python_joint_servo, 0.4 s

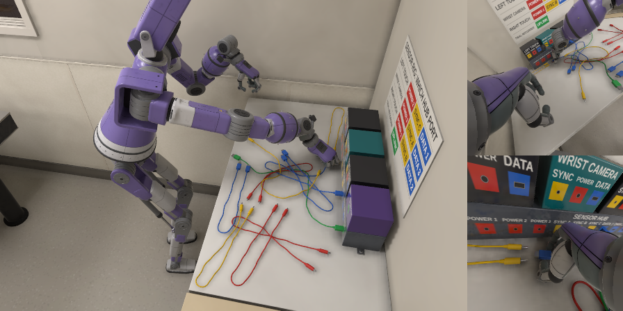R joints 96 10 -105 38 -130 47 -74, 724 -131 -4, 23 23 -95, 71 -71 0, 14, tips 17 26 106, 17 68 107, 7 43 74, -10 40 66. L joints 41 25 0 134 49 -104 10, 421 153 169, -2 -17 -98, -89 45 -6, 14, tips 17 -26 107, 17 -68 108, 6 -43 74, -10 -40 66. Torso joints 466. Base. Camera 304 -1153 1041, 2 72 -69, 100 -6 -3
right.servo_j([1.668, 0.169, -1.839, 0.663, -2.268, 0.824, -1.284])
right.gripper.move(0.014)
right.move_thumb(0.017, 0.026, 0.106)
right.move_index(0.017, 0.068, 0.107)
right.move_middle(0.007, 0.043, 0.074)
right.move_ring(-0.010, 0.040, 0.066)
left.servo_j([0.717, 0.428, -0.008, 2.330, 0.861, -1.824, 0.177])
left.gripper.move(0.014)
left.move_thumb(0.017, -0.026, 0.107)
left.move_index(0.017, -0.068, 0.108)
left.move_middle(0.006, -0.043, 0.074)
left.move_ring(-0.010, -0.040, 0.066)
torso.move(0.466)
base.move(0.000, 0.000, 0.000)

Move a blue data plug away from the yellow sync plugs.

right.servo_j([1.663, 0.159, -1.836, 0.637, -2.263, 0.820, -1.291])
right.gripper.move(0.007)
right.move_thumb(0.017, 0.031, 0.106)
right.move_index(0.017, 0.063, 0.107)
left.servo_j([0.717, 0.428, -0.008, 2.329, 0.860, -1.823, 0.177])
left.move_thumb(0.017, -0.026, 0.106)
left.move_middle(0.006, -0.044, 0.074)
left.move_ring(-0.010, -0.040, 0.065)
